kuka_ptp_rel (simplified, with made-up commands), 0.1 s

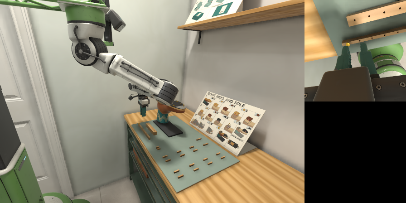R joints 35 64 -117 129 54 -88 105, 645 180 922, 0 -1 -100, -6 -100 1, 21. Torso joints 556. Base. Camera 287 -680 1365, 42 84 -35, 90 -44 2

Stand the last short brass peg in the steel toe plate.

PTP_REL {A1 -1.04, A2 -0.80, A3 -0.83, A4 -0.86, A5 -1.22, A6 0.38, A7 -0.29}
